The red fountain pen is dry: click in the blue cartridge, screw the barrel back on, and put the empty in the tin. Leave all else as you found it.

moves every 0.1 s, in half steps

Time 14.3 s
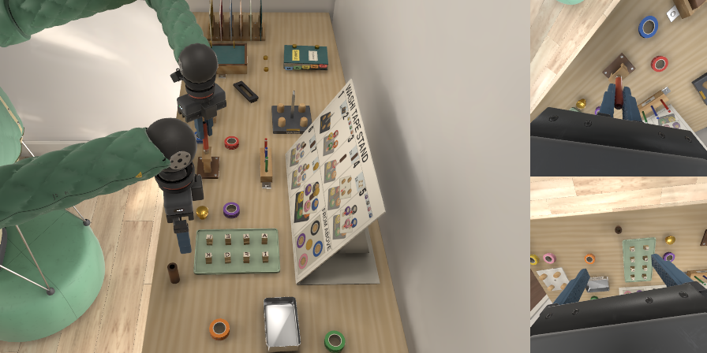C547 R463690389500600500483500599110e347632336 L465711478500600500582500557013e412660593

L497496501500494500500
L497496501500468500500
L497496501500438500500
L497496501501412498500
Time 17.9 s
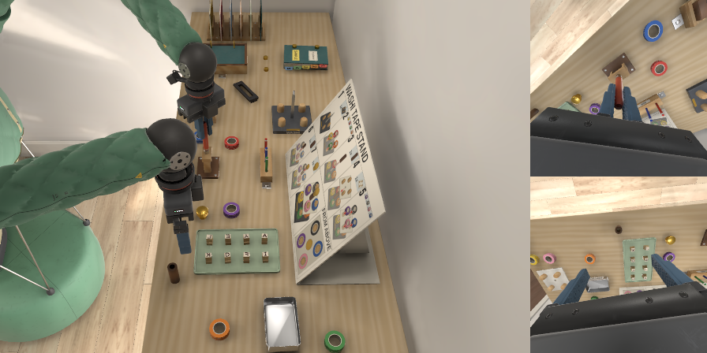C547 R463690389500600500483500599110e347631337 L465711478500600500574500567013e376597550

hold
hold
L497494501500500500514
hold
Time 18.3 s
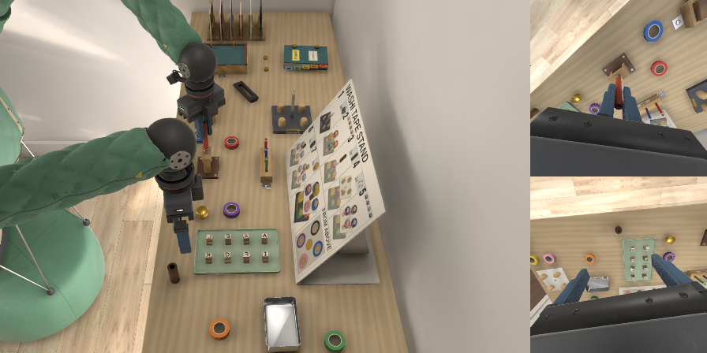C547 R463690389500600500483500599110e347631337 L465711478500600499574500567014e376596550

hold
hold
L499500504502506501500
L499500504502532501500
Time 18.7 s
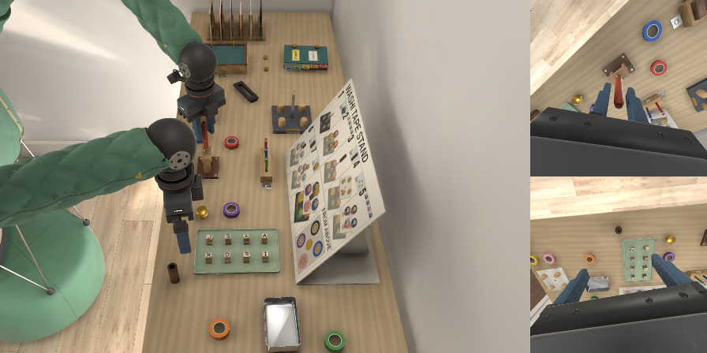C547 R463690389500600500483500599110e347631337 L465710478500600500577500564027e376597550

L497498501500562500500
L497496501498588499500
L497496503500602500500
L497496503500612500500
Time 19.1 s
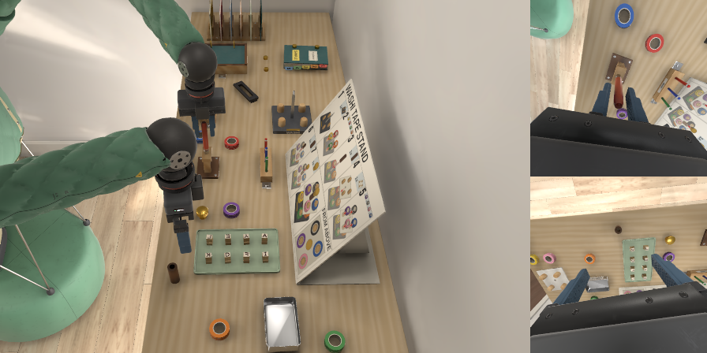C547 R463690390500600500483500599110e347631337 L465710478500600500600500502027e382602560

L497498501500612500500
L497498501500612500500
L497498501500612500500
L497496501500612500500e543558532
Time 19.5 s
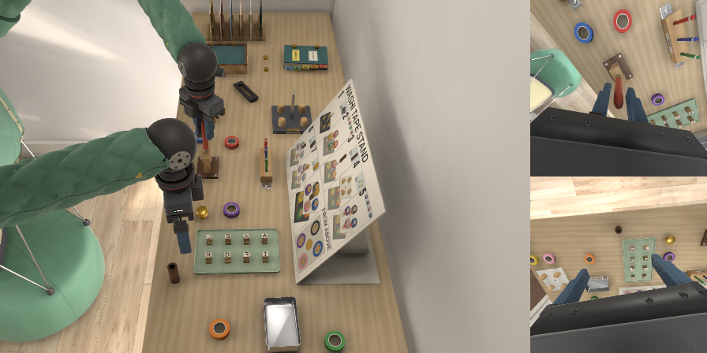C547 R463690389500600500483500599110e347631336 L465710478500600500568500427027e391611572

L497498501500612500500
L497496501500614500500
L497498501500614500500e538562524
L497498501500610500500
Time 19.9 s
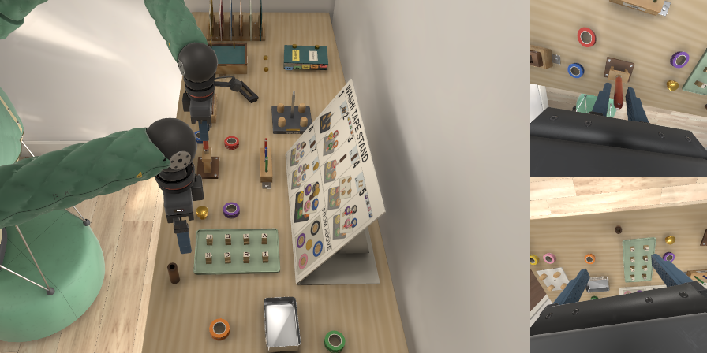C547 R463690389500600500483500599110e347632336 L465710478500600500492500400027e397621581

L496498500500612500500
L497496501499612502500e531558514
L497496501499614502500
L497498501500614500500
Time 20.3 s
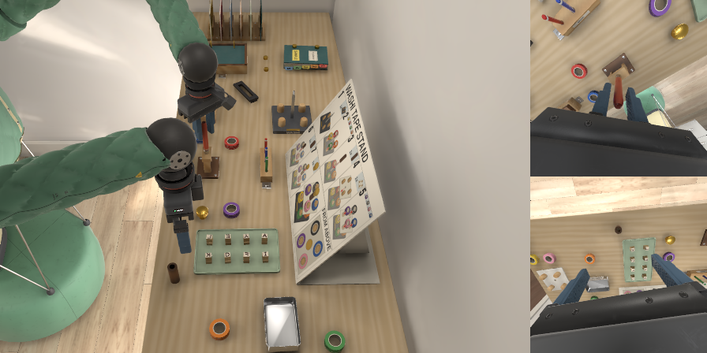C547 R463690389500600500483500599110e347631336 L465710478500600500420500440027e402631586

L497498503498610499500e525552508
L497496501498610499500
L497496501500614500500
L497500501500612500500e520548497
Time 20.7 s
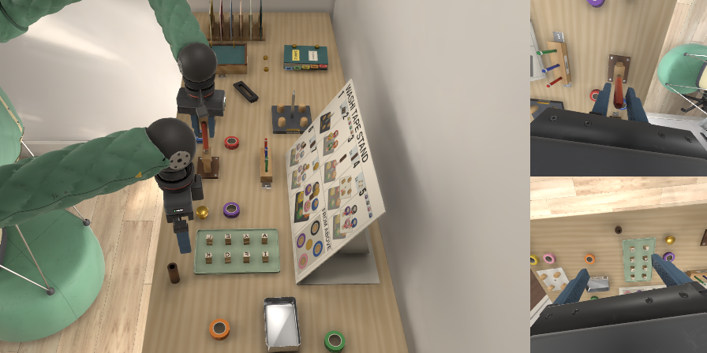C547 R463690389500600500483500599110e347631336 L465710478500600500400500509027e406640590

L497498501500610500500
L497496501500612500500
L497496501500612500500
L499498504500612500500e517544494
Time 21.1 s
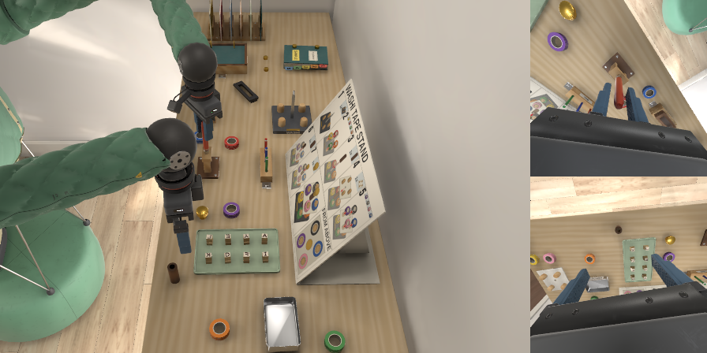C547 R463690389500600500483500599110e347632336 L465710478500600500448500586027e409648592

L497498503500612500500
L497496501500612500500
L497498501500614500500e513536490
L497496501500614500500
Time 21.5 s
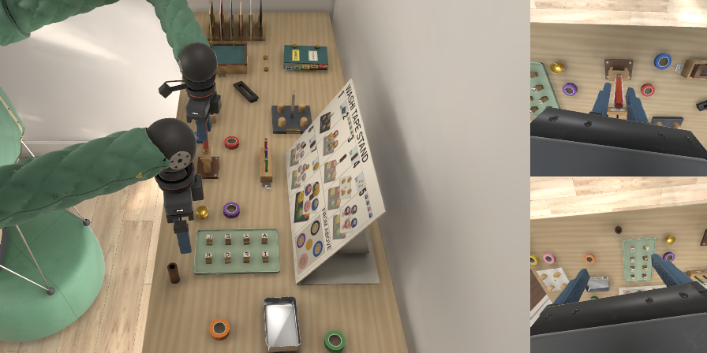C547 R463690389500600500483500599110e347632336 L465710478500600500518500598027e411655593

L497496501500610500500
L497498501500596500500
L497498501500576500500
L497496501500544500500
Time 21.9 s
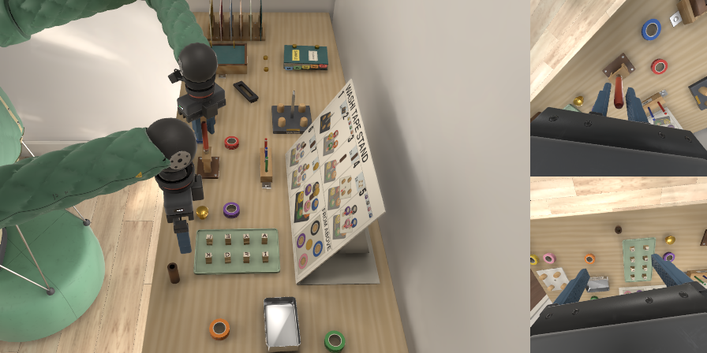C547 R463690389500600500483500599110e347632336 L465710478500600500578500563027e412660593

L497496501500516500500
hold
hold
L499498504501500498473
hold
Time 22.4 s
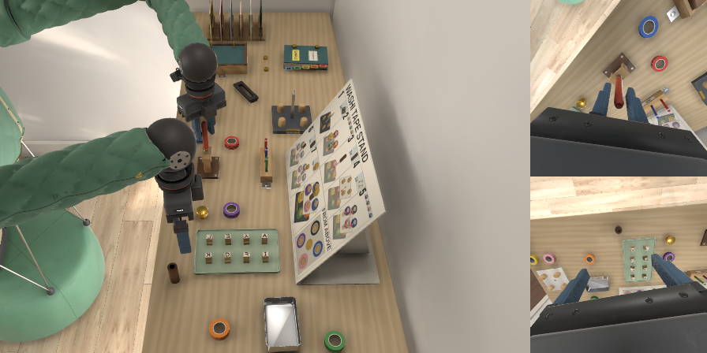C547 R463690389500600500483500599110e347632336 L465710478500600500582500557027e412661593

L497496501
hold
L497496501500494500500
L497496501498468499500e503498488
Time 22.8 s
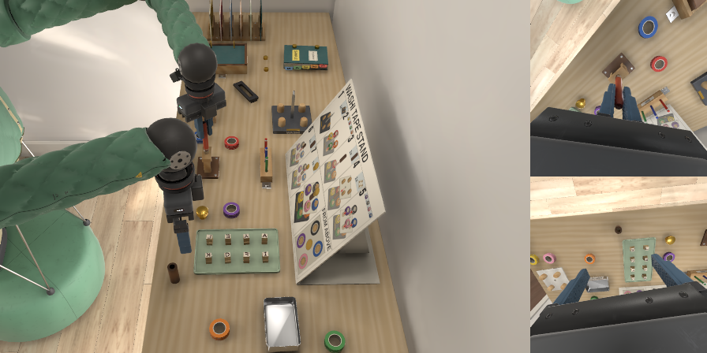C547 R463690389500600500483500599110e347632336 L465711478500600501581500558013e412661593

L497496501498440499500
L497496501500414500500
L497496501500396500500e498482484
L497496501500388500500
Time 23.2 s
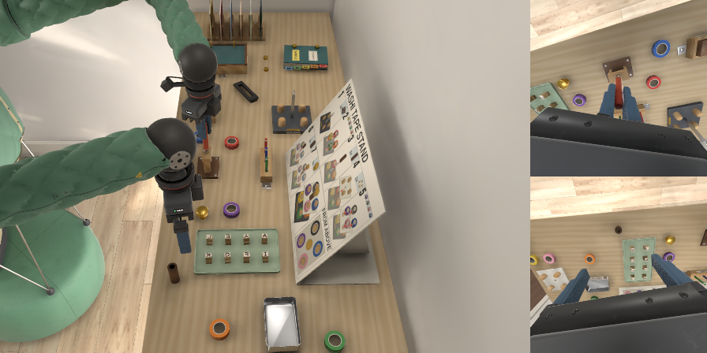C547 R463690389500600500483500599110e347632336 L465710478500600501535500594013e411656593

L497496501498386499500
L497496501498390499500e495476485
L497496501500388500500
L497496501500386500500
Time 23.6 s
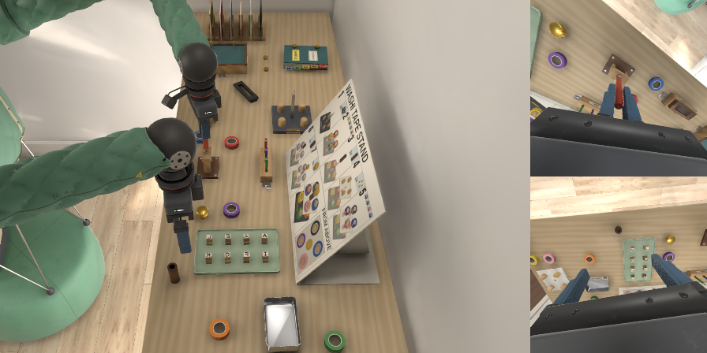C547 R463690390500600500483500599110e347632336 L465710478500600500464500593013e409649592

L497496501500386500500
L497496501500388500500e493472480
L497496501500390500500
L497496501501386498500
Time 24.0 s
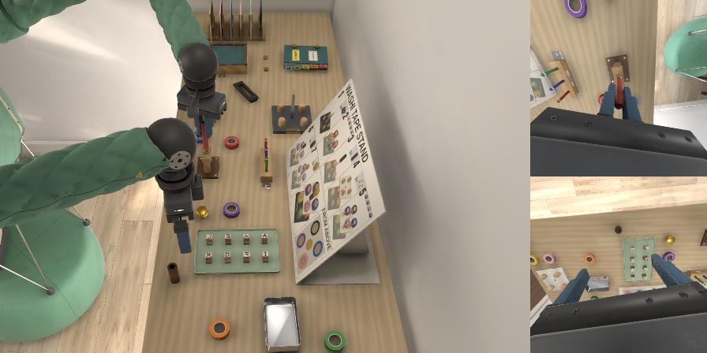C547 R463690389500600500483500599110e347632336 L465710478500600500407500536013e407642590

L497496501501386498500
L497496501500388500500e491470473
L497496501500386500500
L497496501500386500500
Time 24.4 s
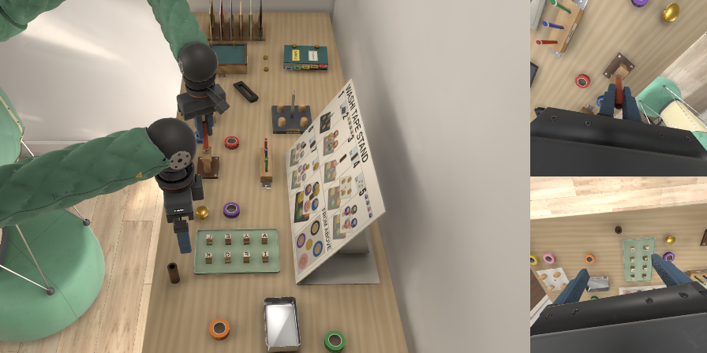C547 R463690389500600500483500599110e347631336 L465710478500600500411500454013e403633587

L497496501500388500500e487468467
L497496501500388500500
L497496501500390500500
L497496501500388500500e485464457
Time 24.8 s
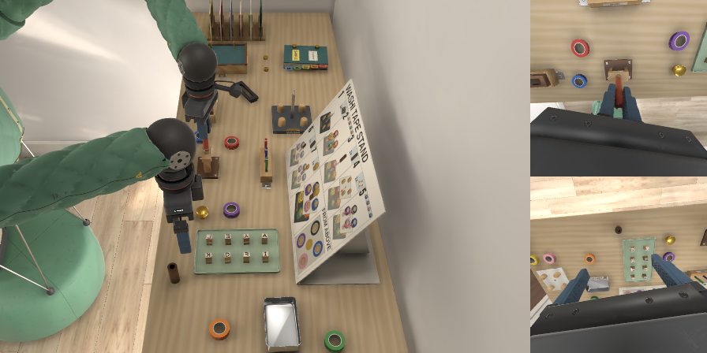C547 R463690389500600500483500599110e347632336 L465710478500600500485500401013e399624583

L497496501500388500500
L497496501500390500500
L497496501500388500500
L497496501500386500500e477466444
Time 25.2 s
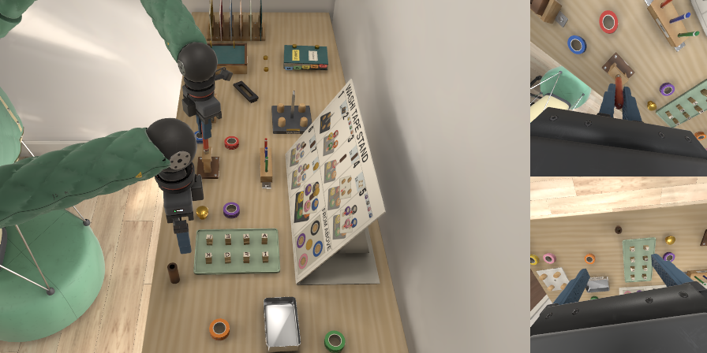C547 R463690389500600500483500599110e347631336 L465710478500600500564500423013e393614575

L497496501500390500500
L497496501500390500500
L497494501500386500500
L497494501500386500500
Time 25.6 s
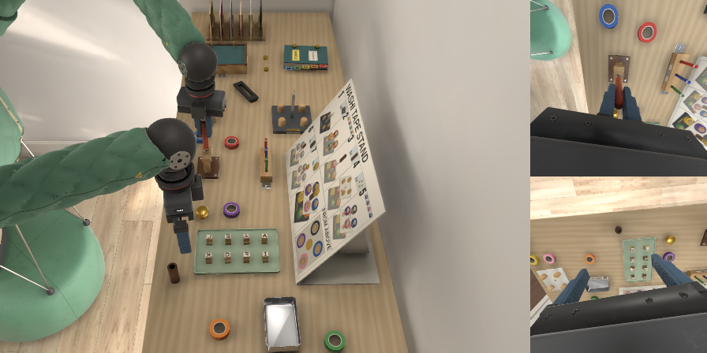C547 R463690389500600500483500599110e347631336 L465710478500600500599500484013e385604564

L497492501500390500500
L497490501500406500500
L497488503500424500500e474484430
L497492503500456500500
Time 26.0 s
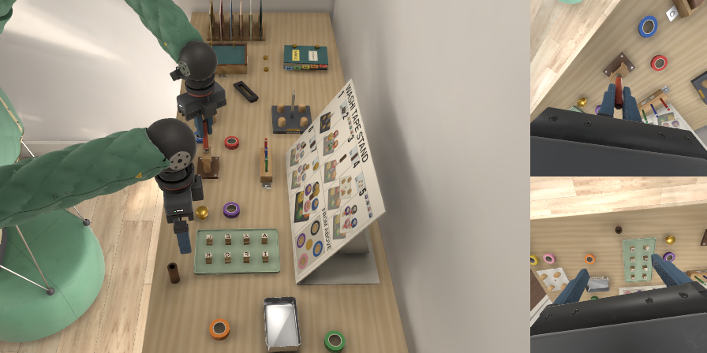C547 R463690389500600500483500599110e347631337 L465710478500600500582500557013e377597552

hold
hold
hold
hold
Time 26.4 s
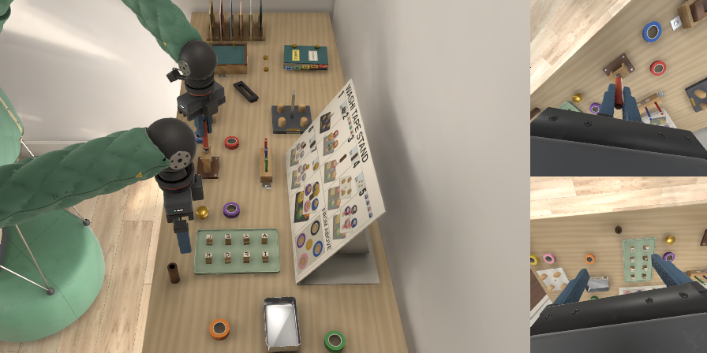C547 R463690390500600500483500599110e347631337 L465709478500600500575500567013e376596550

R498496510501494498460 L497486501
R499498523500488494460 L497472501
R499498545502478490460 L497452501
R500498566503468488460 L497436503
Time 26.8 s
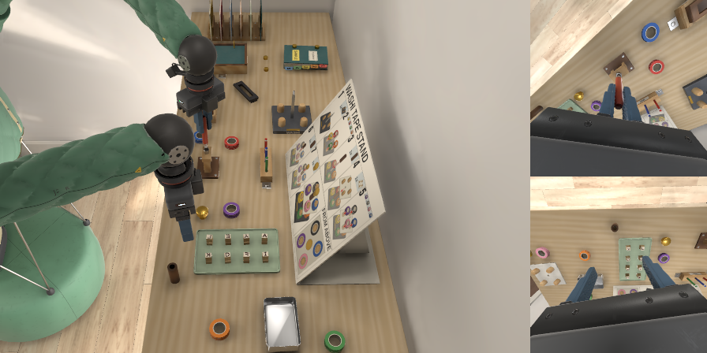C547 R463690394504600501474500597070e348632337 L465704478500600500575500567013e374595551

R503500585506458485460 L499426502
R505500597508452484460 L499430504
R505500601511450483464 L498434510500502500500
R505500601513450484500 L498438521500506500500
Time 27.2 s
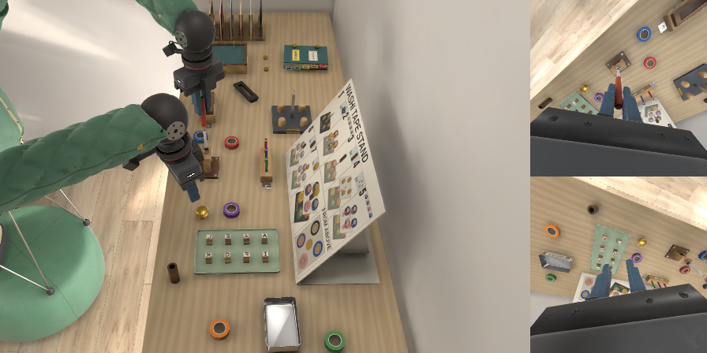C547 R465691414513599509444500583024e352632338 L465690479500600500575500566013e370590553

R502500604515448484500 L496454542500510500500
R501500606515448484500 L497472563500514500500
R499498605516450487500 L499488585500520500500
R500498603517450490500 L499496601500524500500
